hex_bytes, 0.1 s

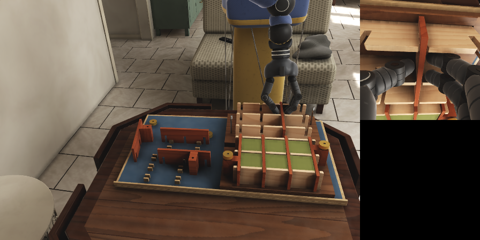R 305 646 961, 1 93 -37, 98 -7 -16, 16, tips 0 -20 176, 15 19 178, -15 19 178. Camera 1493, -5 57 82, 100 8 0

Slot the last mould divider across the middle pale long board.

7E07FA7AD800800800E4D800800800800800800800800800
